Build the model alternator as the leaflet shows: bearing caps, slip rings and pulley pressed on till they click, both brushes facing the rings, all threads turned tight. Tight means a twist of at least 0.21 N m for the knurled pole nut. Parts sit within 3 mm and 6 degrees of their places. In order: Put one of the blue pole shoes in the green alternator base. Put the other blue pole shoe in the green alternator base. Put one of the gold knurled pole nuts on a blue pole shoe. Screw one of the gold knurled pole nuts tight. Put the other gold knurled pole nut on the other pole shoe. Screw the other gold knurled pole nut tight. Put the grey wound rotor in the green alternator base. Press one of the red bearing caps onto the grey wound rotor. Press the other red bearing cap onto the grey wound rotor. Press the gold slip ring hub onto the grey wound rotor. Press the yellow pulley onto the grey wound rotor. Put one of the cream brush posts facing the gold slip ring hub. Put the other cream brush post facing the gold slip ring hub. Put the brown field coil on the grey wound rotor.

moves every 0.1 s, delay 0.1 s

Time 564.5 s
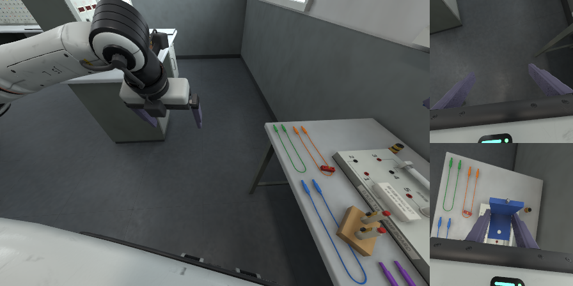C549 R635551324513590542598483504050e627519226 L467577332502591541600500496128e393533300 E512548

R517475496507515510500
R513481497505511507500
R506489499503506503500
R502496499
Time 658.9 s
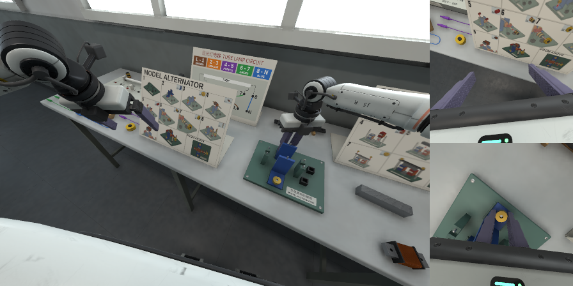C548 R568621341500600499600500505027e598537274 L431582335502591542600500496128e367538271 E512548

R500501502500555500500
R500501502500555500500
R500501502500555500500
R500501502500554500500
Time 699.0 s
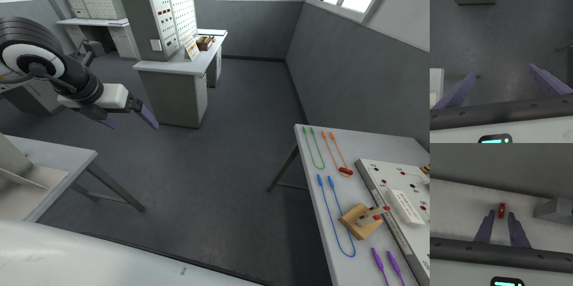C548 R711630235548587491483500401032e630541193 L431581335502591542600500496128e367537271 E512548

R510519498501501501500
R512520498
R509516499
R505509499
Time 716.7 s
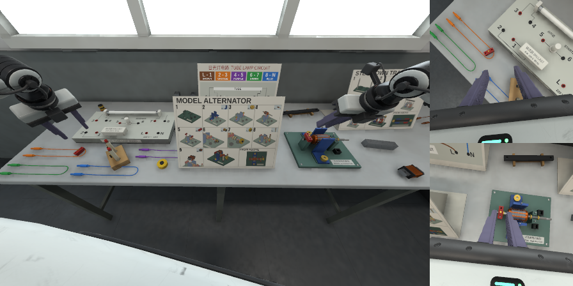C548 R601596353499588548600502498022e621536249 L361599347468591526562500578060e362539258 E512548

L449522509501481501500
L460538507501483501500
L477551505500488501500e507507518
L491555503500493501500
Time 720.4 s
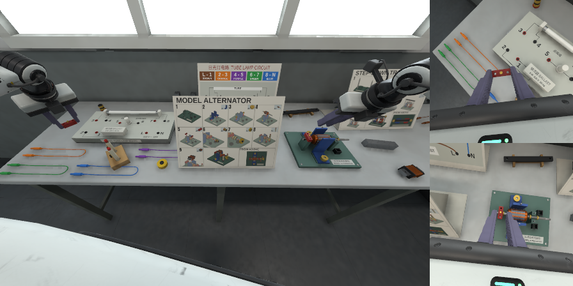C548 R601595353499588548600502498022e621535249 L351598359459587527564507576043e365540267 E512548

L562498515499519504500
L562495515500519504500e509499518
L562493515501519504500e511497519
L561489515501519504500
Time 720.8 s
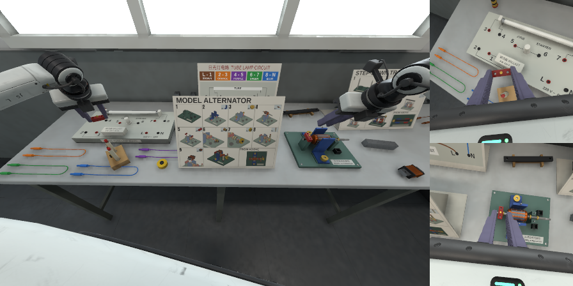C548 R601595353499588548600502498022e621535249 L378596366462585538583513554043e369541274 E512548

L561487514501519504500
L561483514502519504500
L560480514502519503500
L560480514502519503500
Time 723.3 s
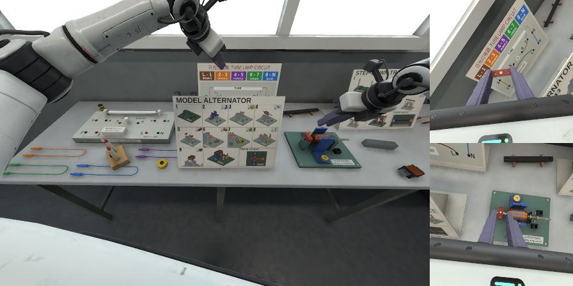C548 R601595353499588548600502498022e621535249 L499553392529566569566538435043e416530310 E512548

B505500478
R501500500 L502500500 B508500466
R502501500 B510500455
R502501499 L502501500 B512499446
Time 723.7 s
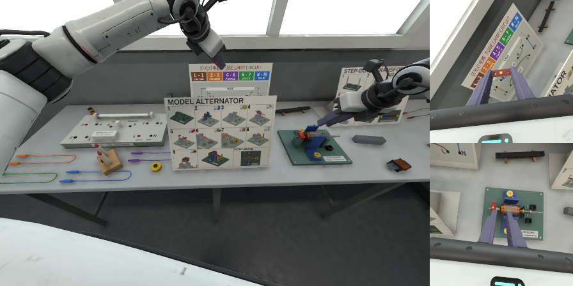C548 R601595353499588548600502498022e622535247 L499553392530566569566538435043e418530312 E512548

L501500500 B514499438
B515499432
L501500500 B516499427
B517499424
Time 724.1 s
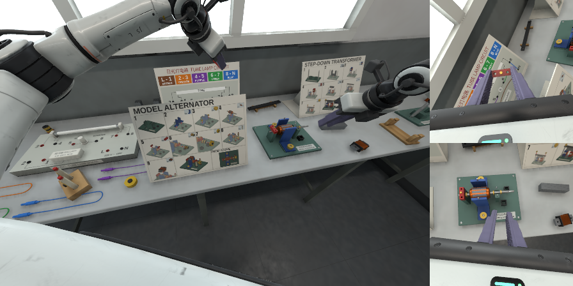C549 R601595353499588548600502498022e621535248 L499553392529566569566538435043e417529310 E512548

B517499423
R501500500 B516499423
B516499426
B515499431
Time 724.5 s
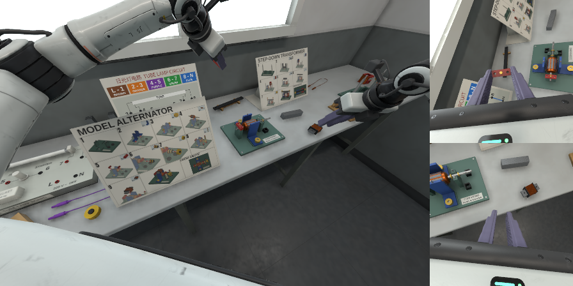C549 R601595353499588548600503498022e621535248 L499553392529567569566538435043e417529310 E512548

R499500500 B514499437
B512499445
B511499454
R499500500 L499500500 B508500464
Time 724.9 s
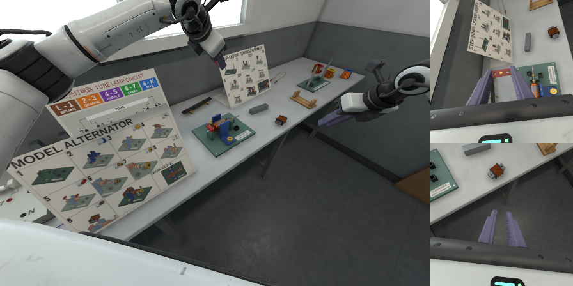C549 R601595353499588548600503498022e622535246 L499553392529566569566538435043e419529312 E512548

R499500501 L498500500 B505500475
B503500487
R498499500 L498499499
hold
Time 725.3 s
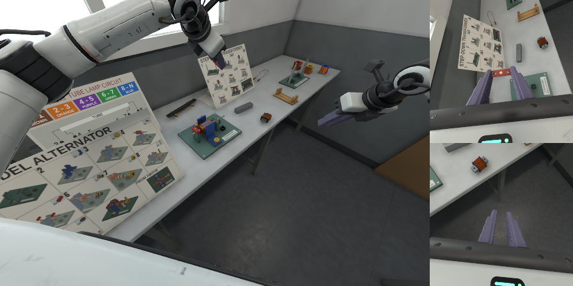C548 R601595353499588548600503498022e621535249 L499553392529566569566538435043e417529310 E512548

hold
L500500500
hold
hold
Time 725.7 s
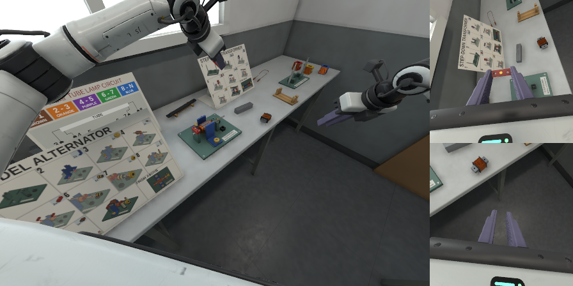C548 R601595353499588548600502498022e621535249 L499553392529566569566538435043e416530310 E512548

hold
hold
L499513500496500500500
L498528499492500500500
L497544499488500499500
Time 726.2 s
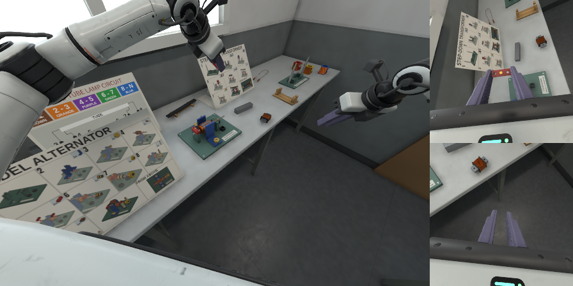C548 R601595353499588548600502498022e621535249 L498557392529569566566535434043e417530310 E512548

L497555499485500499500
L497561498483500499500
L497562498483500499500
L496562498483499499500
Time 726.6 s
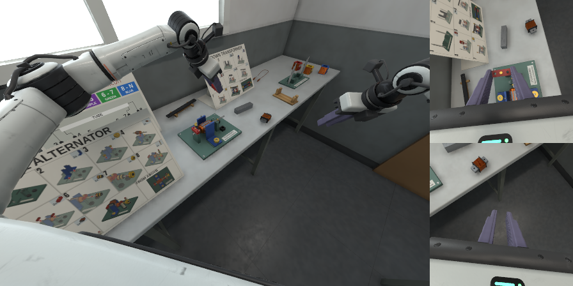C548 R601595353499588548600502498022e621535249 L497577392530580551567521428043e419538311 E512548

L496560497484499499500
L497554498488500500500
L498546499492500500500
L499534499495500500500
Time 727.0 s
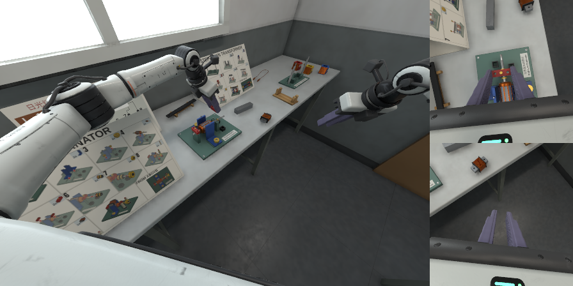C549 R601595353499588548600502498022e621535249 L496606391531590530567502426043e426547312 E512548

L500522499
L500510500
L499504500
hold
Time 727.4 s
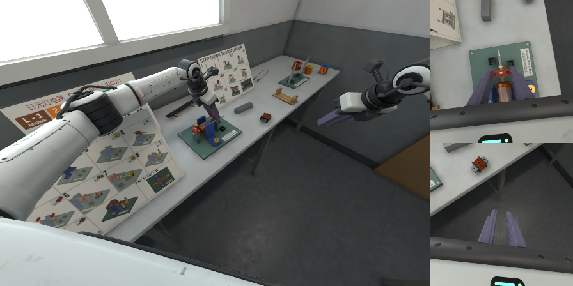C548 R601595353499588548600502498022e621535249 L496614391531591528567499426043e429552312 E512548

hold
hold
L501501501
L502502501500499499500
L502503501
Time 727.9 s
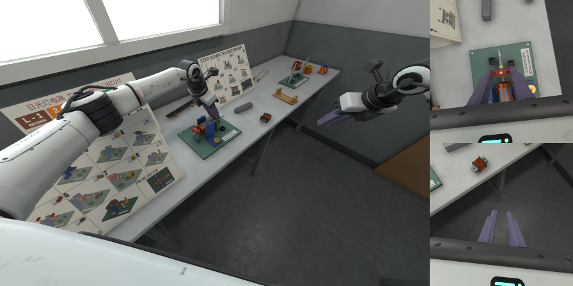C548 R601595353499588548600502498022e621535249 L496614391531591528567499426043e430552312 E512548

L502502501501499500500
L502503501
L501504500
L500505500
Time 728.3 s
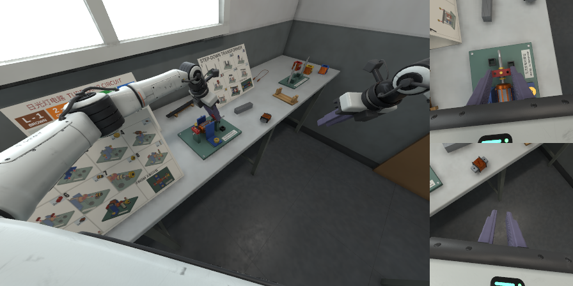C548 R601595353499588548600502498022e621535249 L496616391531591529568500427043e430553312 E512548

L500505500
L500505500
L500507500
L500509500
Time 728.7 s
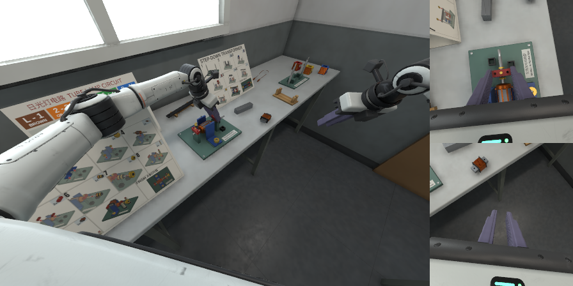C548 R601595353499588548600502498022e621535249 L496617391531590529568500427043e430553312 E512548

L500507500
L500507500
L500509501
L500511501
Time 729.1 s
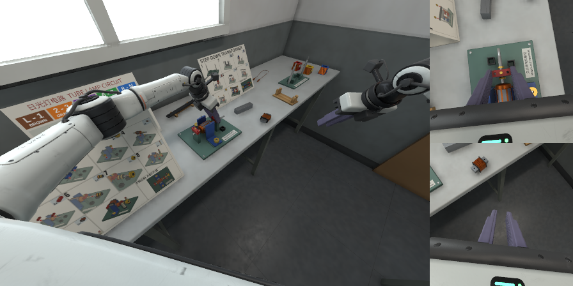C548 R601594354499588548600502498022e621535249 L496619391531590529568500427043e431554312 E512548

L500513501
L500502501
hold
hold
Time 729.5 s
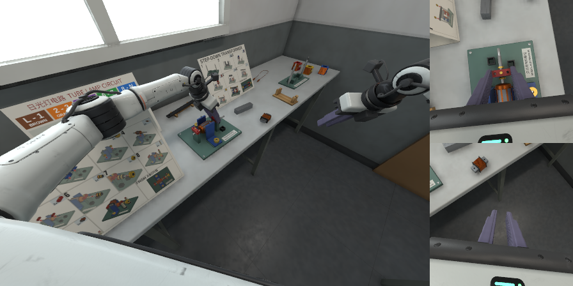C548 R601595353499588548600502498022e621535249 L496619391531591529568500427043e430554311 E512548

hold
hold
hold
L500501501
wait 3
L500500500
hold
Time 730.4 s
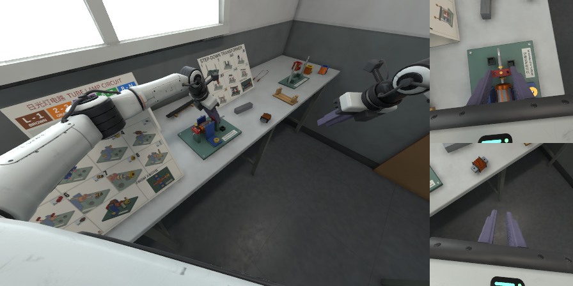C548 R601595353499588548600502498022e621535249 L496619391531590529568500427043e430554312 E512548

hold
hold
hold
L500500500500500500510
L500500500500500500506
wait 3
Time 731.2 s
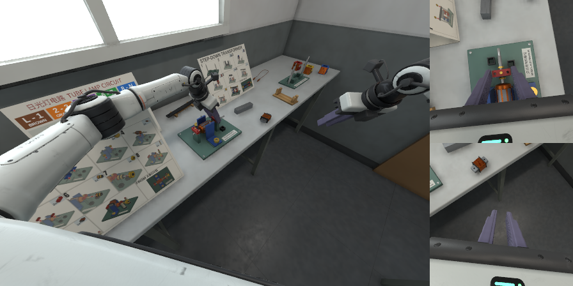C548 R601595353499588548600502498022e621535249 L496619391531590529568500427053e430554311 E512548

hold
L498496499
L495486496
L492478493
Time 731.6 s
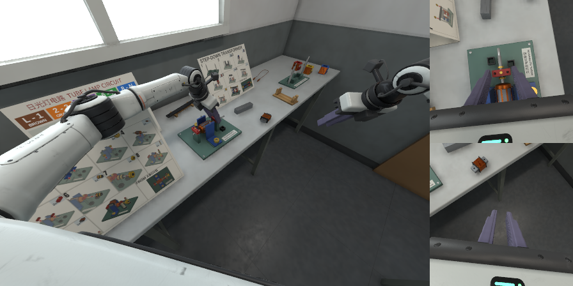C548 R601595353499588548600502498022e621535249 L496618391531590529568500427049e429554311 E512548

L490475492
L492479493
L496489497
L500498499
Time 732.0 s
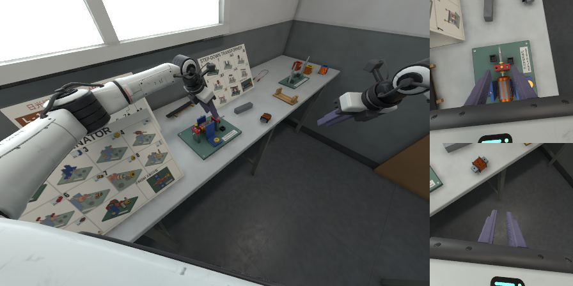C548 R601595353499588548600503498022e621535249 L492608388531590529568500427049e422550311 E512548

hold
hold
R510496492501506501524 L500490500
R521491482501514503500 L500480497
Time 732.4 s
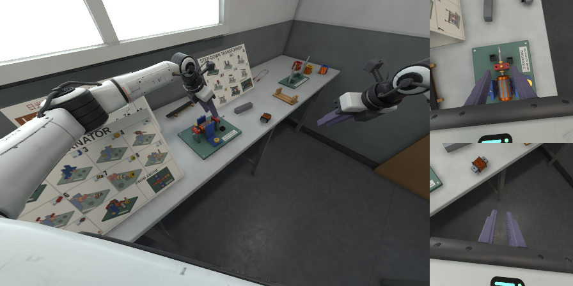C548 R601595353499588548600502498022e621535249 L492608387531590529568500427049e422550311 E512548

R533485472502521505500 L500476483
R541482466502526507500 L500480468
R546481462502528507500 L500487457
R547480461503529507500 L500493450
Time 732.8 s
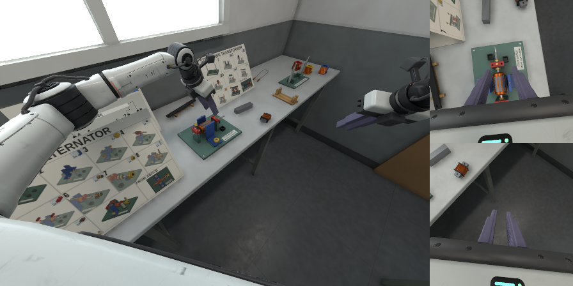C548 R614589342507587549595510469022e627534236 L492599380531590529568500427049e416546310 E512548

R547480460503528506500 L500494448
R547480460503527506500 L500491448
R547480460503526505500 L500487450
R547481460504525504500 L500484450
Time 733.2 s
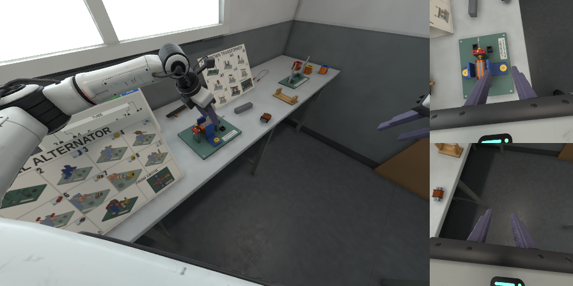C548 R635580325519585548572521434046e631534219 L492595359531590530568501427049e405546306 E512548

R547480460504524504500 L500483450
R547480460504523503500 L500483451
R548480460504523502500 L500483453
R548480460505524502500 L500484457
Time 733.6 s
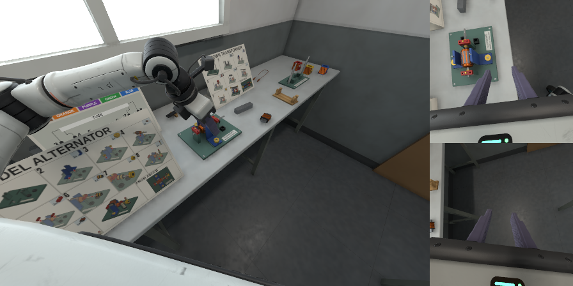C548 R653572310530584545546529416046e631536206 L492589340531590530568500427049e399543304 E512548

R547480459506525501500 L500487465e498489500
R547480459506525501500 L500491475
R547480459506526500500 L500496487
R547480459506527500500 L501499496
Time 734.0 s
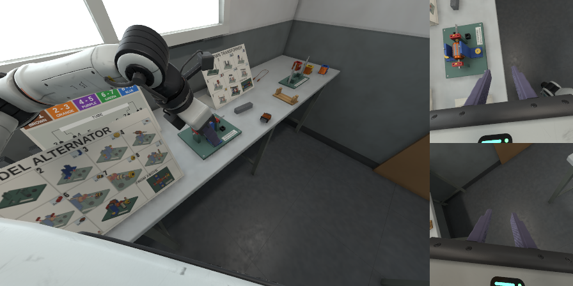C548 R676562289544581538508538408046e630537197 L492582322531590530568500427049e398539303 E512548

R547480459506527499500
R544481460506526499500 L500500500
R535484467505521499500
R526489477503515499500
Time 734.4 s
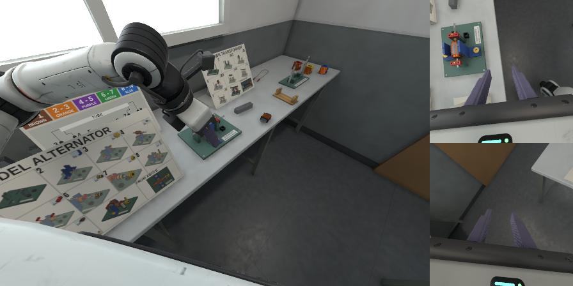C548 R696554271557578525472547416046e630537195 L492581321531590529568500427049e398539303 E512548

R514494489501508499500
R504498497500503499500
hold
hold
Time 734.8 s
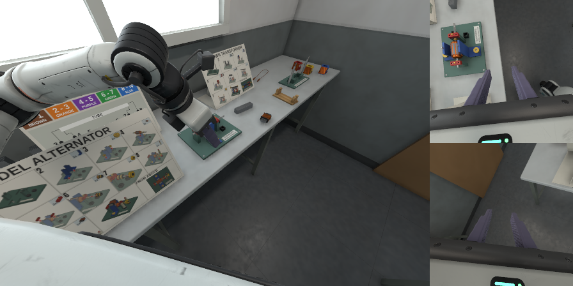C549 R703551265560577519461550422046e630537196 L492581321531590529568500427049e398539303 E512548

hold
B499500504
B497500511
B494500518
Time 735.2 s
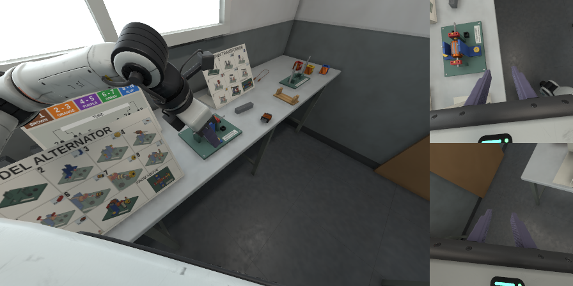C549 R703551265561577519461550422046e630537196 L492582321531591529568500427049e399539304 E512548

B491500526
R500499501 B489500533
B487499540
R499500501 L499500500 B485499547
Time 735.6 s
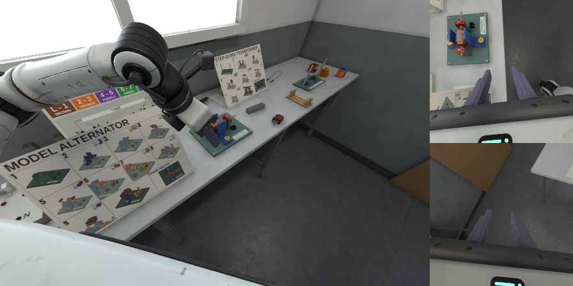C548 R703551265561577519461550422046e630537196 L492581321531591529568500427049e398539303 E512548

B483499553
B481499559
B479499564
R500500501 B478499568
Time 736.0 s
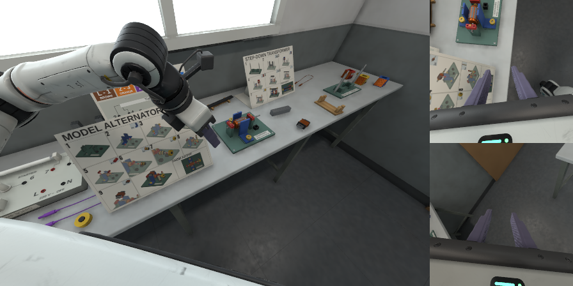C549 R703551265561577519461550422046e630536196 L492581321531590529568500427049e398539303 E512548

B477499572
L499500500 B475498576
B474498579
B474498581
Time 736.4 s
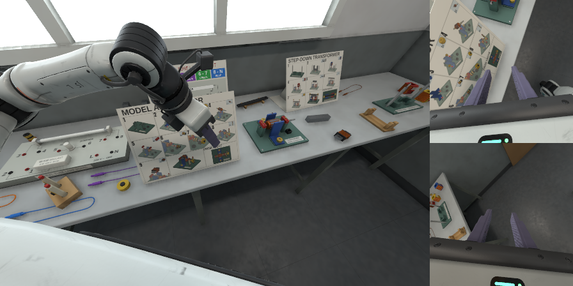C549 R703551266561577519461550422046e630536194 L492582321531590529568500427049e401539307 E512548

R500500500 B474498583
B473498583
B473498583
B474498582
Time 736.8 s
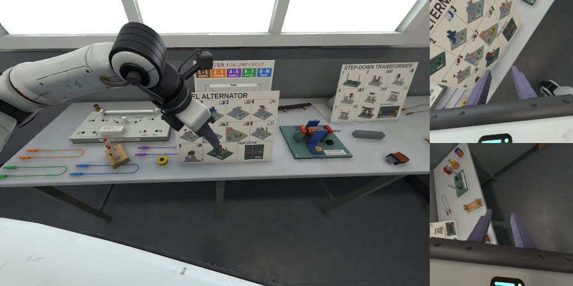C549 R703551266561577519461549422046e630536194 L492581321531590529568500427049e401539307 E512548

B474498581
B474498579
B475498576
B477498573
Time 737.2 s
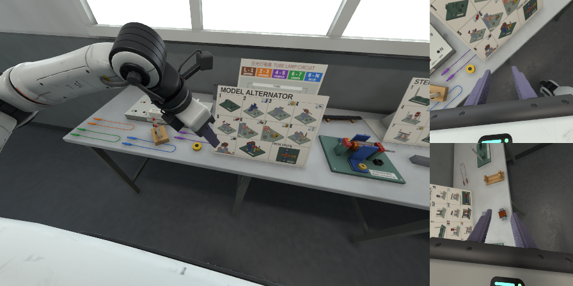C549 R703551266561577519461550422046e630536194 L492581321532590529568500427049e401539307 E512548

B478498569
B480499564
B481499558
R500500499 L501500500 B483499553
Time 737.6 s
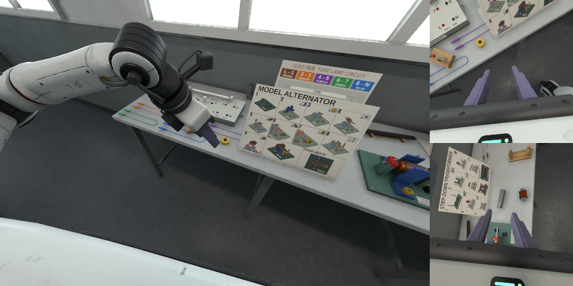C548 R703551266561577519461550422046e630536197 L492581321531590529568500427049e398539303 E512548

B485500547
R501500499 B487500540
B489500533
B492500526
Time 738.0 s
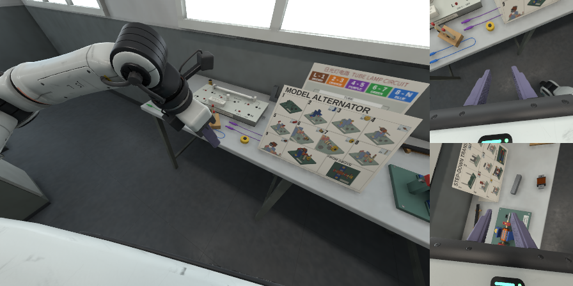C549 R703550266561577519461550422046e630536195 L492581321531590529568500427049e399539305 E512548

R501501499 L501500500 B494500518
R501500499 B497500510
L501500500 B500500505
R500500499 B504500506
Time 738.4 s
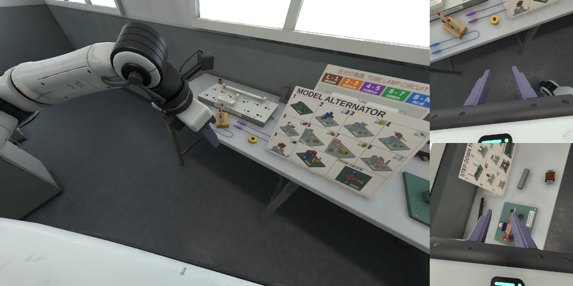C548 R703550265561577519461550422046e630537196 L492581321531590529568500427049e398539304 E512548

B509500513
B515500523
R500500503 B521500532
L499501501 B527501541
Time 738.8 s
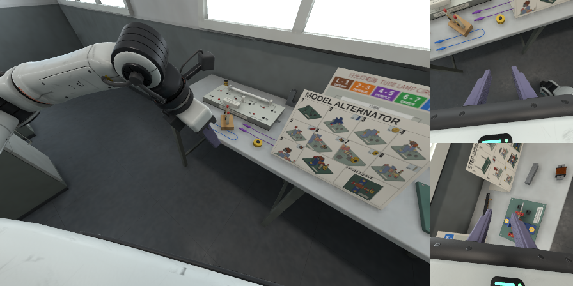C548 R703550265561577519461550423046e630537193 L492581321531590529568500427049e399539304 E512548

R500501502 B532502548
R499500502 B536502555
B540502561
R499500501 B544502566
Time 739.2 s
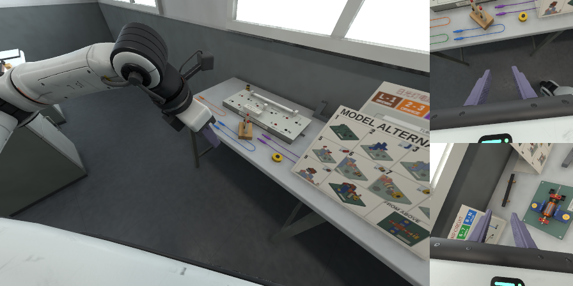C548 R703550266561577519461550422046e629537191 L492581321531590529568500427049e400539304 E512548

L499500501 B548503571
B550504575
B552504579
R499499501 B553504581
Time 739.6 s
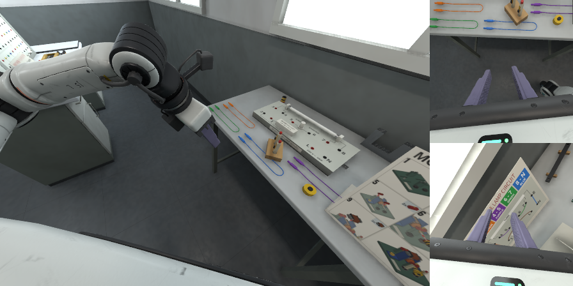C549 R703551266561577519461550422046e629536190 L492581321531590529568500427049e400539303 E512548

B554504581
B554504581
B554504581
B552504579
